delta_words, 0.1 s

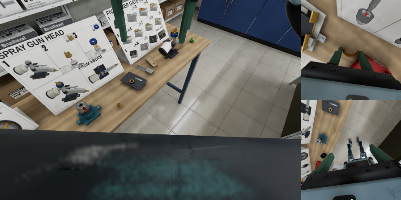R 5 137 255, 0 100 0, 100 0 -4, 110. L -621 489 -122, 0 100 0, 34 0 94, 50. Base. Camera 530, 0 83 56, 100 0 0

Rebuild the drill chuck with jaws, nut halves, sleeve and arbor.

R right 0 L right 26 up 26 away 32 cw 10 close 10 B500500500
